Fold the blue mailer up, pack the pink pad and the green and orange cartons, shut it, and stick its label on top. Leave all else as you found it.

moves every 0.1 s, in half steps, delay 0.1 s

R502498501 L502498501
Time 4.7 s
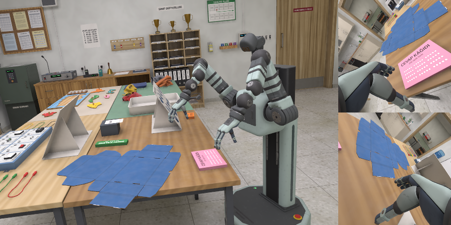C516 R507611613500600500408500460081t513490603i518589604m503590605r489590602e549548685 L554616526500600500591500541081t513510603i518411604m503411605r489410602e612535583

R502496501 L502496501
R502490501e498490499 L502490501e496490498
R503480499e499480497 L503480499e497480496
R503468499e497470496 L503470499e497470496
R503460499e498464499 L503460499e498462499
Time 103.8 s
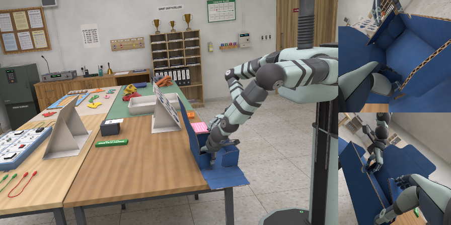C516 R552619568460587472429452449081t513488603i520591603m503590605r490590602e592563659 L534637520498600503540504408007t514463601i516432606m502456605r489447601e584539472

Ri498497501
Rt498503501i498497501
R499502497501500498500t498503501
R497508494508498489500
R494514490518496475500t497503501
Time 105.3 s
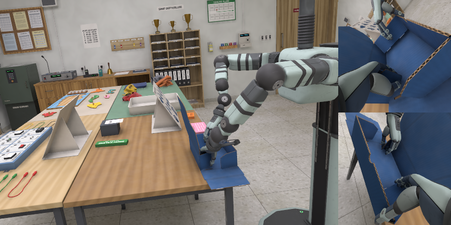C516 R551628569513599508414515451081t512490603i518588604m503589606r491594601e573542636 L535637520498600503540504408007t514463601i516432606m502456605r489447601e584539472

R516506520497462501500r498494502
R511506517496460503500t501499500r498493502
R507508517495462504500t501498500
R502506517494462503500r499493502
R496508516494460503500t501498500
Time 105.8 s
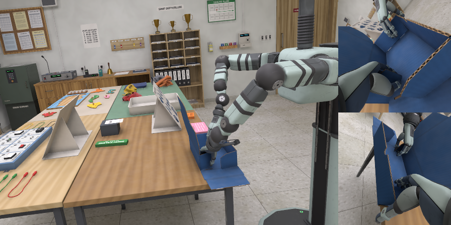C516 R553630574509599511433514427081t512491604i518588605m503589606r489592602e578543645 L534637520498600503540504408007t514463601i516432606m502456605r489447601e584539471

R487508516492460502500r500493502
R483508516492460502500t500499500
R481508515492462502500
R475508514494462503500e501508503
R472508514495462502500r499498500e496506495
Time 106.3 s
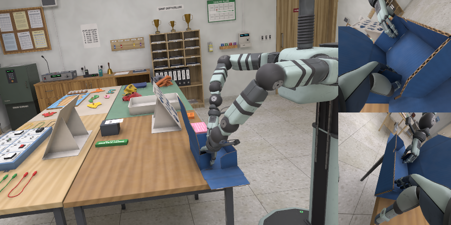C516 R550631578503600506462507408081t513489603i518588605m503589606r490588603e581544651 L535637520498600503540504408007t514463601i516432606m502456605r489447601e584539472

R470508513494460499500e489508487
R470506513494460499500
R468506513495460502500r498498501
R469506511495464502500
R480504507497476501500
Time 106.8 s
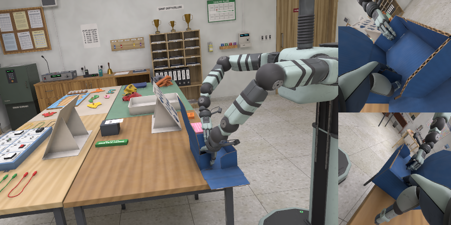C516 R542632581500600502497502400081t512489603i518588604m503590606r490589602e579545647 L534637520498600503540504408007t514463601i516432606m502456605r489447601e584539472

R491504504m500500499
R496506495500496500500r500499500
R495508484
R495508475501496498500i499498500
R497506471501496498500i500499500r501500500
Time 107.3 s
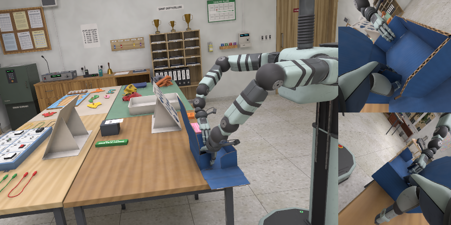C516 R540633580499600500509500400081t512489603i518589604m503590605r488589602e576545643 L534637520498600503540504408007t514463601i516432606m502456605r489447601e584539472

R498504478500496500500m500500501
Rr501502500
Ri500503499
R501500498
Rt501503501i500502500m500495500r500496500
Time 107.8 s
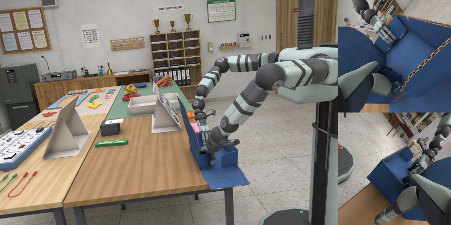C516 R539634577500600500511500401081t512489603i518587605m503590606r489590602e575545639 L534637520498600503540504408006t514463601i516432606m502456605r489447601e584539472

Rt503515502m500484501r500489502
Rt504523502m500499500r499483503
Rt504536501i501496501m500503500r497483502
Rt504538495i501485503m500507499r499494500
Rt504536490i502483503m500491499r501499498
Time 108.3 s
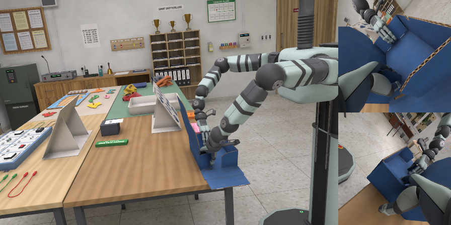C516 R539634576500600500511500401063t516511606i518587605m503586606r488577605e575545639 L534637520498600503540504408006t514463601i516432606m502456605r489447601e584539471

Rt504532487i502483502m500483501r502488499
Rt504529484i502483500m499486501r500484499
Rt503530480i502483500m499484498
Rt502530478i501483499m500484497r500488499
Ri501483499m500484497
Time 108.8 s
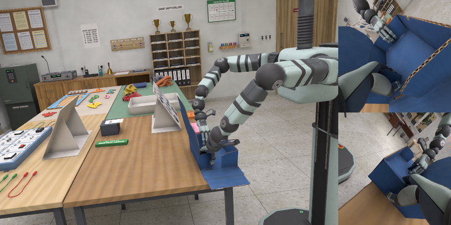C516 R539634577500600500511500401022t519538602i521572607m503573606r488571604e575545640 L534637520498600503540504408006t514463601i516432606m502456605r489447601e584539471

Ri499483498m501484496r500491499
Ri498483498m501485495r500495500
Ri496484497m501485495
Ri495484496m501485494r500495499 Lt503475487i500510499m503515495r500502500
hold
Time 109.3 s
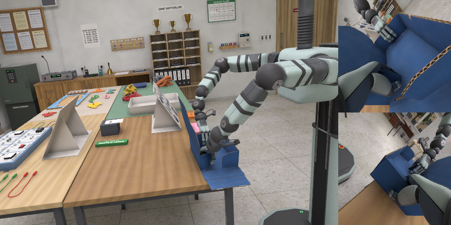C516 R539634578500600501511501401004t519545599i522561607m503561604r488562604e575546640 L534637520498600503540504408005t514463601i517434606m502457605r489448601e584539471

R498490487
R497484489
R497484489 Lt503474485m503514494r501502500
hold
hold
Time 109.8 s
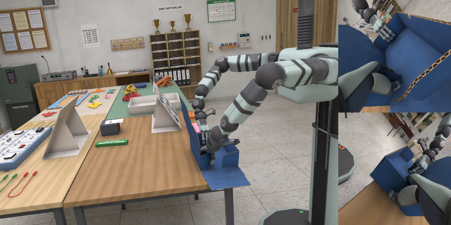C516 R539633578500600501512501401003t519544599i519560607m504560603r488561603e575545640 L534636520498600502539503408000t514463603i517443605m502457605r489449601e584538472

hold
L514530487r500502500
R498498490
R498504490
R498508490 Lr500502499
R498508490
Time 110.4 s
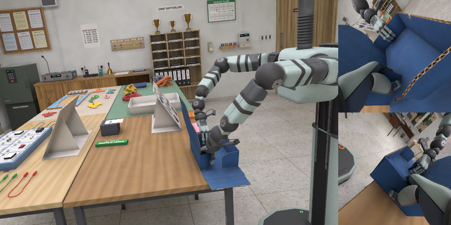C516 R539634578500600501512501401003t519544599i519560607m504560603r488561603e575545640 L534637520498600502539502408000t514463603i517444605m502457605r490452601e584538472

R498510490
R498516490
R498520492
R499526493 L512530490
R499528493 L512532490
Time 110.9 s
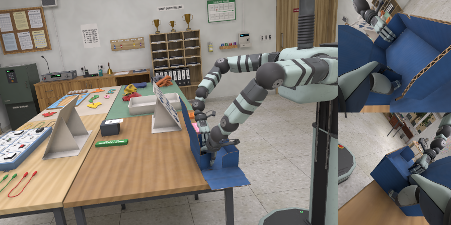C516 R539635577500600499512499401003t519544598i518559607m504559603r488560603e575546639 L534637520497600501540502408000t514462602i517444605m502456605r490453600e584538472

R501528494
R501528494
R501530494
R501530494
R501532494
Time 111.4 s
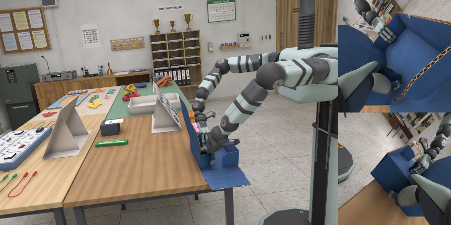C516 R539636577499600498512498401003t519543599i518558606m504558601r488559603e574547639 L534637520497600501540502408000t514462602i517444605m502457605r490453600e584539472

hold
Rr500496499
Rr501493498
Rr501492498
R497504496501500498500t501519488i499491498m500492498r501495499
R498504495503502499500t500506497i500498500m500498500r500499500
R501508494505504498500t500499500i500501500m500500499r500501500
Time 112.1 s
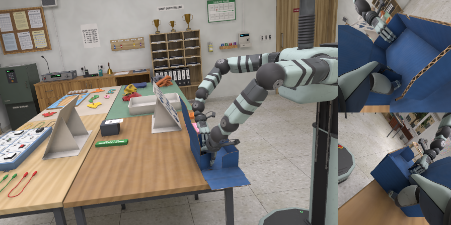C516 R539636577500600497513497401003t519542599i518558606m504558602r488558603e574547639 L534637520497600502539503408000t514462602i517444605m502457605r490453600e584539472

Rm500501500r500502500
R501508494504502500500i500501500m500501500
Rt500500499i500501499m500501500r500502500 L513530489
Rt500498499i500504499m500503500r500504500
Rt497487503i500506500m500510502r500507500
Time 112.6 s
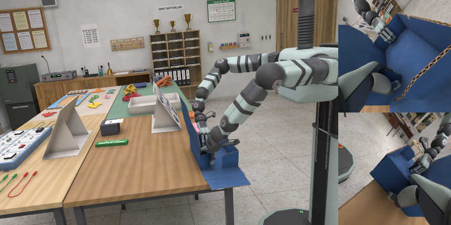C516 R539636577500600499511499401008t519539600i518560606m504560602r488561603e574547638 L534637520498600502539502408000t514462603i517444605m502457605r490453600e584538472

R502500496t495474504i500507500m499513503r501509500
R502466496t494472504i500508500m499515503r501510500
R500430496t496477502i500509499m499514501r501510500
R500410491500506500500t498484501i500510500m500513501r500511499
R503416486500514500500t499487500i500510499m500513500r500511499
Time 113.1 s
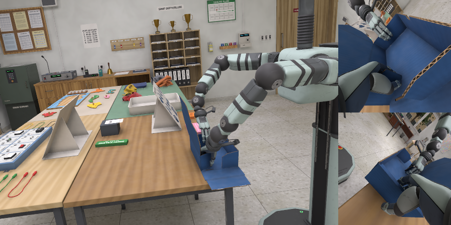C516 R539627576500600500511500401053t514509604i518571605m503579605r489574603e575542640 L534637520498600502539502408000t514462603i517444605m502457605r490453600e584538472

R502442476500524500500t499488500i500511500r500510500
R503468465498534499500t500488500r500510500e507498513
R505486462498538499500t500490499i500509499r500508500e504512509
R505490462497540501500i500506499
R505492462499540502500t500497499
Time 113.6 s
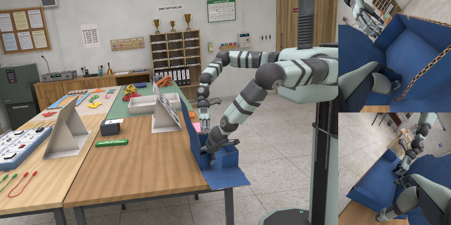C516 R540616569500600499484499401081t513492604i518586605m503589605r489589602e578537645 L534637520498600502539502408000t514462603i517444605m502457605r490453600e584538472

R505492462499538502500
R503492461497538501500
R505494462497540501500
R506498460497540501500
R505508462499536502500
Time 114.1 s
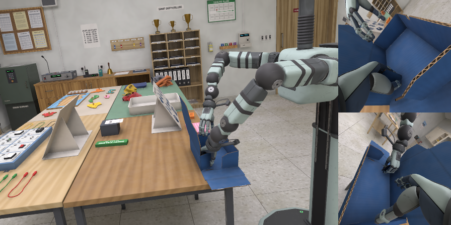C516 R541614560498600497450497414081t513490603i518589604m503589605r489590602e576537642 L534637520498600502539502408000t514462603i517444605m502457605r490453600e584538472

R504538468500530500500e482528465
R503568477500522500500e482552470
R501590489500512500500
R502596496
R500580500
